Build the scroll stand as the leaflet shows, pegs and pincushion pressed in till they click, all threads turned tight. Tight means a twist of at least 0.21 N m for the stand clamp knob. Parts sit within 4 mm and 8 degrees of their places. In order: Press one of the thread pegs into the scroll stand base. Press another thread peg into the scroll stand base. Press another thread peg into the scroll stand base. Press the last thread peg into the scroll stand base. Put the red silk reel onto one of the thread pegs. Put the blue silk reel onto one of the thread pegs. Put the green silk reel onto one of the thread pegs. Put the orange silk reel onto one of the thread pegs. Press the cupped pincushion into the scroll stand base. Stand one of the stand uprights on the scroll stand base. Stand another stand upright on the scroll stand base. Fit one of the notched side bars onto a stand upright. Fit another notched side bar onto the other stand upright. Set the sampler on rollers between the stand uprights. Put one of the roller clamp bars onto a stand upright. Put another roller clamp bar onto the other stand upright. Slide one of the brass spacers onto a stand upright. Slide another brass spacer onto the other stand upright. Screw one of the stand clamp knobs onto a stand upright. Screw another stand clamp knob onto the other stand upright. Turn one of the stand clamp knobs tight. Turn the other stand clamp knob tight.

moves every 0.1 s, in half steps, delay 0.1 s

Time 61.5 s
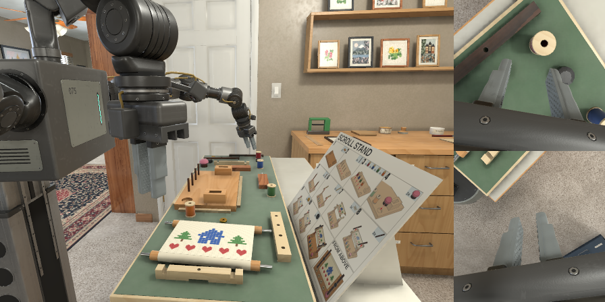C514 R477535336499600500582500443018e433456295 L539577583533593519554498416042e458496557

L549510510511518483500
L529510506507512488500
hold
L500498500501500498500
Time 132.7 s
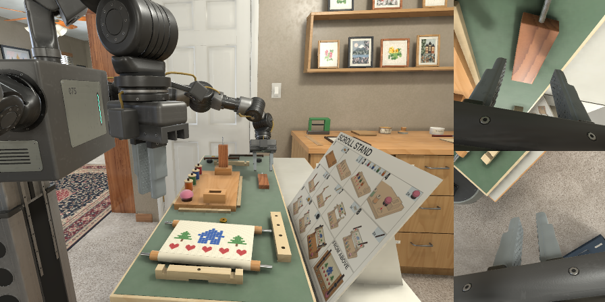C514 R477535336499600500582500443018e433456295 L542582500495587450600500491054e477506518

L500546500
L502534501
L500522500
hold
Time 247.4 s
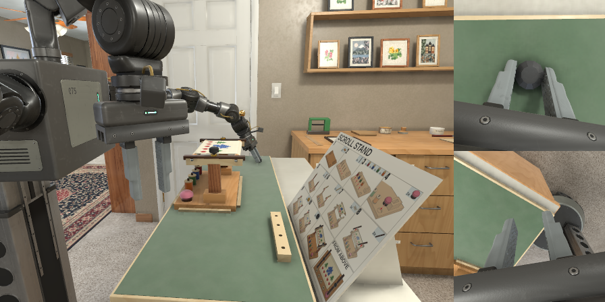C514 R477534336500600500423500437031e433458293 L547591568547587483466500406031e457510558

L426472461e423454574
L422492456e430472556
L444512467499502502500e455496532
L477524486
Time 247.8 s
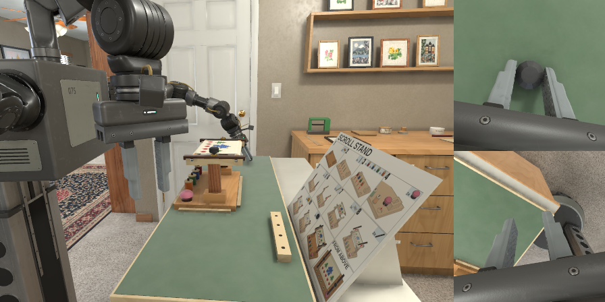C514 R476534336500600500423500437031e433458293 L532587561548586484467500406031e443503572

L497524497
L500514500
hold
hold
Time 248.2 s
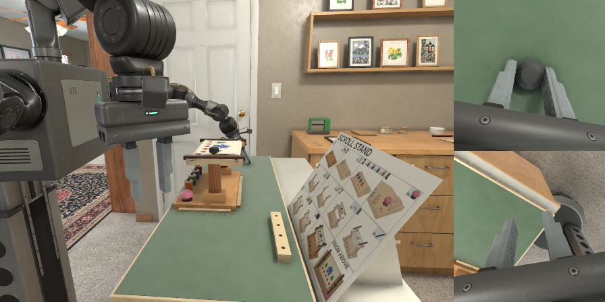C514 R477535336500600500423500437031e433458293 L531591560546587483466499406031e441505573

hold
hold
L503500500500500500511
hold
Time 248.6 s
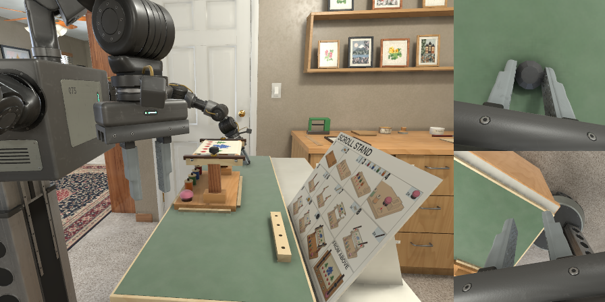C514 R477534336500600500423500437031e433458293 L531591560547587483466500406031e441505573

hold
hold
hold
hold
R500498500500496500500 L499482502
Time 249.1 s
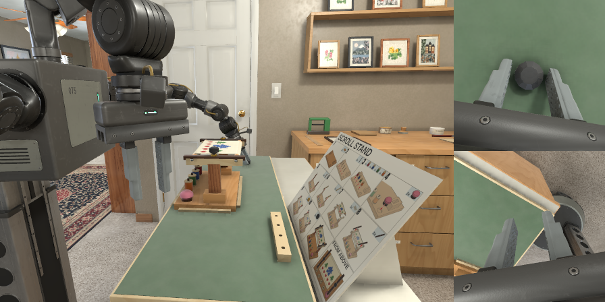C514 R477534336500600500423500437031e433458293 L531591560547587483466500406042e441505573

R500494500500490500500e493488505 L496460499
R498490499500480500500e489478509 L478438492501496506500
R497486500500474500500e491480508 L457426483501492511500
R497482500500468500500e493486505 L435420475500490516500
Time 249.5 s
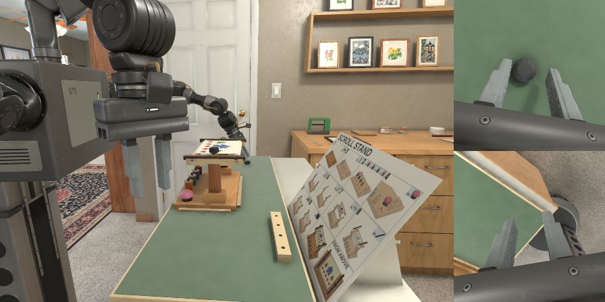C514 R477533336500600500429500429031e432456294 L528582559545588484468499405042e439501574

R500482500500466500500e495490503 L423424470500488518500
R500482500500464500500e495490503 L418426468501488521500
R499482502500464500500e495490503 L418426468501488521500
R500482500500464500500e495490503 L416424469502486523500
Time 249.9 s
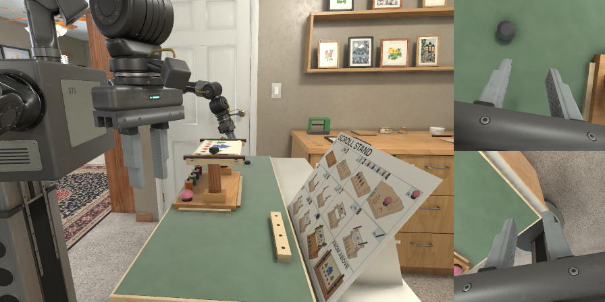C514 R477529336500600500449500414031e431453295 L513566553535593488476496403042e431491578

R500482500500464500500e493490505 L416424469502486523500
R500482500500464500500 L416424466502486523500e481438495
R500484500500466500500 L416424466503486521500e479422488
R500484500500470500500 L415422468503486521500e477410481
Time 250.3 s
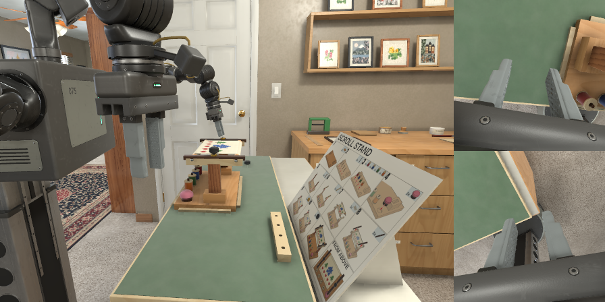C514 R477526336500600500473500404031e430451296 L496551547523597492486495401042e426481579

R498488499500474500500 L415424468503486521500e475412477
R500490500500482500500 L416424469505486522500e476414472
R500494500500490500500 L416426469505486522500e473418470
R500498500500496500500 L425432471505486519500e472424468
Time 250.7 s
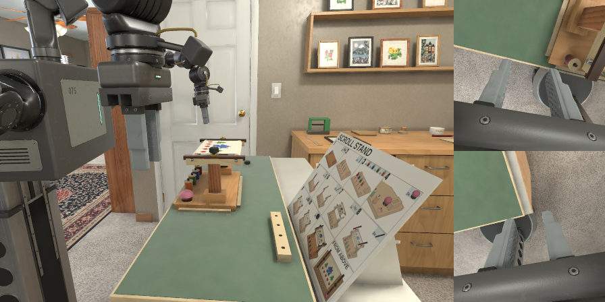C514 R477523336500600500489500401031e429450297 L479535540510599497497497400042e421464575

L435440475504488517500e472436471
L453458482503492513500e483458480
L471474488501494508500
L487488497
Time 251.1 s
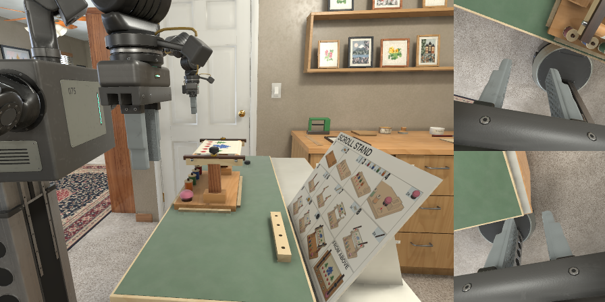C514 R476523336500600500490500401031e429450297 L467524536501600500504500400042e415451570

hold
L500500500
hold
hold
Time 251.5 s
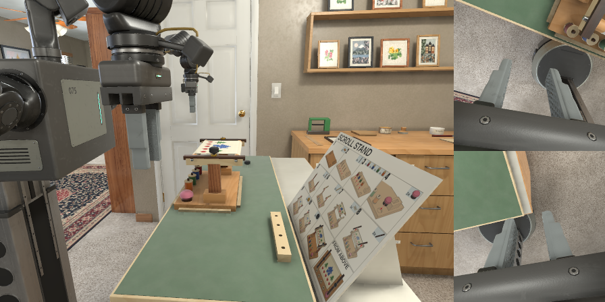C514 R477523336500600500490500401031e429449297 L466523536500600500506500400042e414450570

hold
B500500501
B500500504
B500500510
B500500518
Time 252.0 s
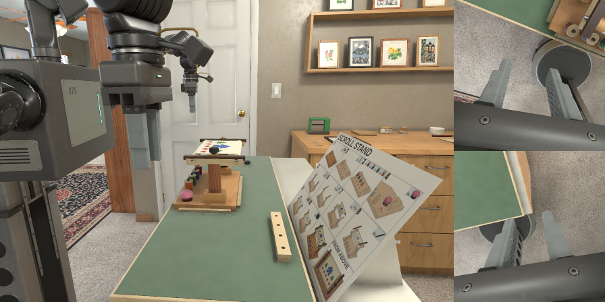C514 R477523336500600500490500400031e429450297 L466523536500600500506500400042e414450570

B500500526
R500498503 L497500503 B500500533
B500500540
B500500546
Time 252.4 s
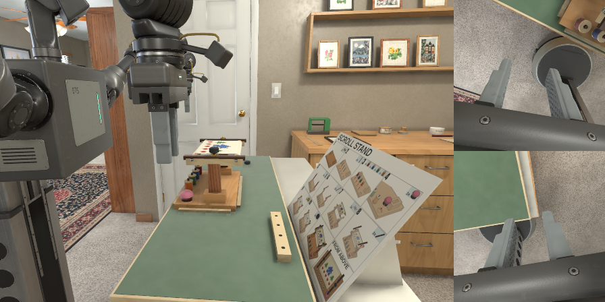C514 R484523344500600500497500400031e439449302 L457523542500600500513500401042e404450573

R500500503 B500500553
R500500503500498500500 B500500558
L499500502 B500500564
B500500568
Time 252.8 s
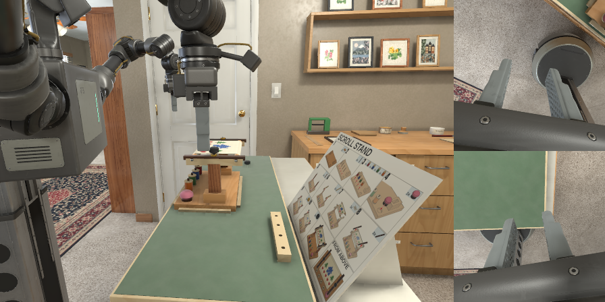C514 R495523363500600500513500401031e458449314 L439523554500600500528500404042e381450576

B500500572
B500500576
B500500579
R500500500 L498500499 B500500582
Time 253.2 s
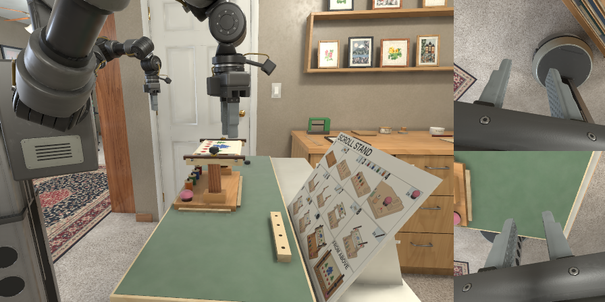C514 R507523391500600500534500406031e481449335 L411523566500600500548500412042e350450575

B500500583
B500500585
B500500585
B500500584
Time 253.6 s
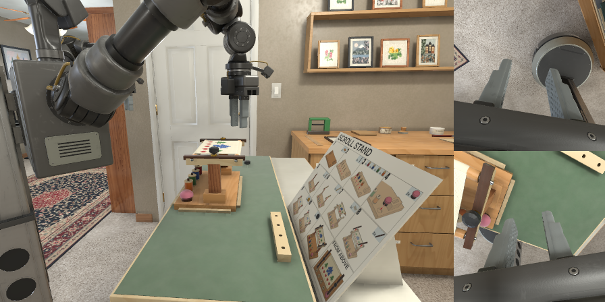C514 R513523426500600500557500418031e501449365 L376523572500600500568500427042e315450565

B500500584
B500500583
B500500580
B500500577
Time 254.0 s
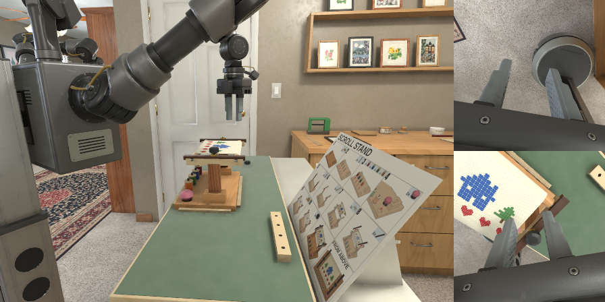C514 R509523461500600500575500434031e513449399 L341523568500600500584500446042e283450547

B500500574
B500500570
B500500564
B500500559
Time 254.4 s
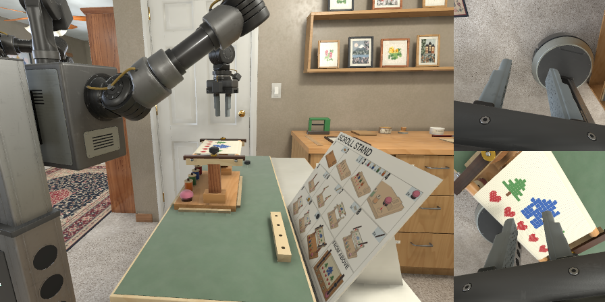C514 R499523491500600500588500453031e517449432 L311523558500600500594500466042e259450524

R501500498 B500500553
B500500547
L502500501 B500500540
R501500498 B500500534
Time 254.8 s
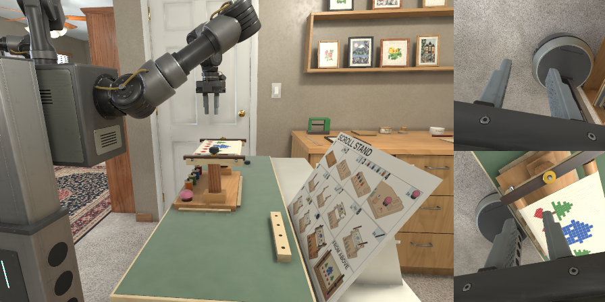C514 R487523511500600500595500468031e514449455 L291523546500600500598500482042e246450504

B500500528
R501500498 B500500520
B500500512
R503500497500502500500 L503498500 B501500504
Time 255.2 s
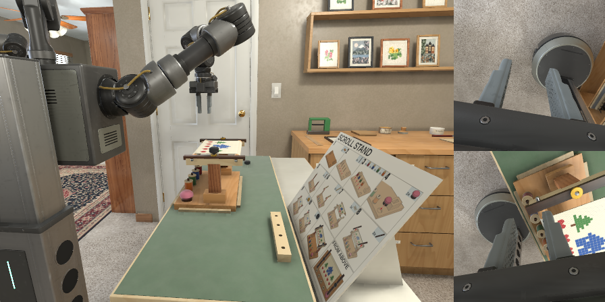C514 R480523520500600500597500476031e512449467 L281523539500600500600500490042e240450494

B510500500
B525500499
B538500500
B543500500
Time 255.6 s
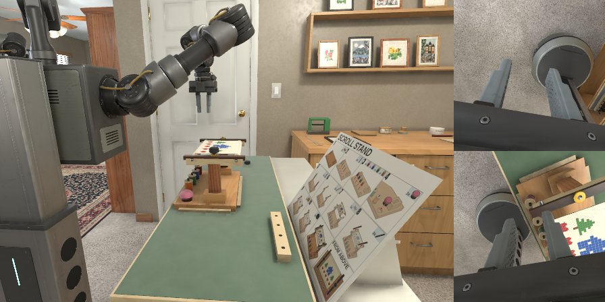C514 R480522524500600501597500476031e512450473 L281522542500600501600500491042e240450497

B538500499
L500500500 B524500499
L499494486502500501500 B509500498
B501500494
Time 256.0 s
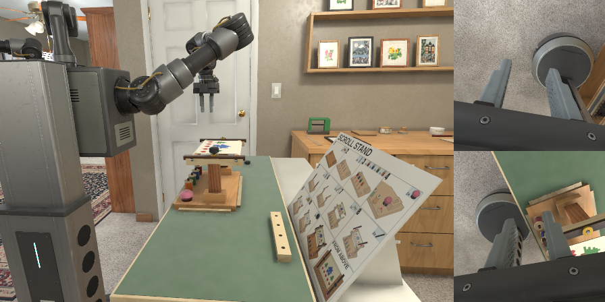C514 R482524543500600499597500476031e514450488 L283524561500600499600500491042e242450513

B499500487
B499500479
L504504511 B500500471
B500500464
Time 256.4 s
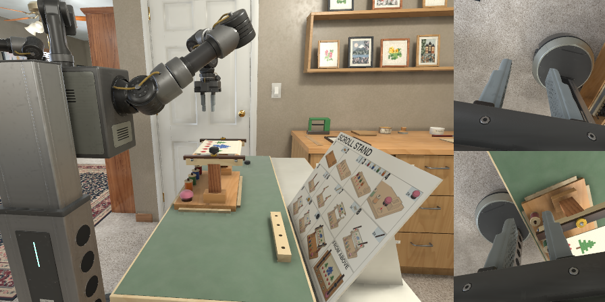C514 R484523536500600501596500472031e515449483 L286523561500600500599500488042e244450518

R503500497 B500500457
L502496494 B500500451
B500500445
R502500501 B500500440
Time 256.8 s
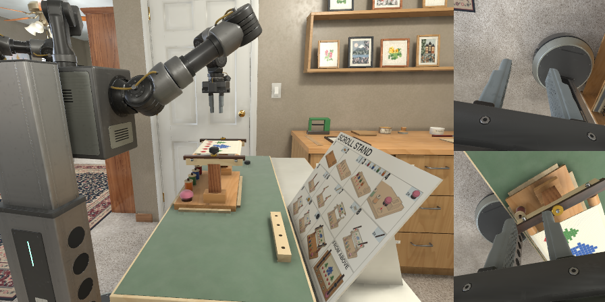C514 R495523522500600500592500461031e518450465 L301523572500600500597500475042e254450533

B500500435
B500500430
B500500426
B500500423
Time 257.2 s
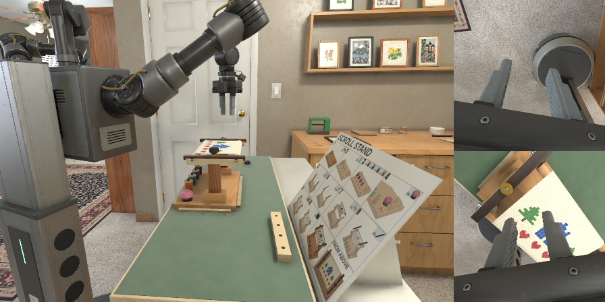C514 R506523498500600500583500444031e518450437 L326523584500600500590500457042e272450555

R500500497 L501500498 B500500420
B500500417
B500500417
B500500415
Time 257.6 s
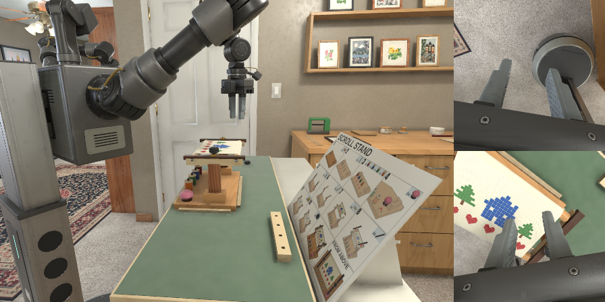C514 R514523465500600500567500426031e511450403 L359523591500600500578500437042e300450576

B500500415
L500498500 B500500416
B500500418
B500500420
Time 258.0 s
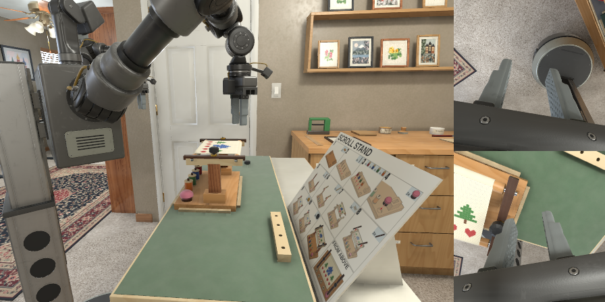C514 R513523429500600500546500411031e494450370 L395523590500600500559500419042e334450590

B500500422
B500500425
L498500499 B500500429
B500500433
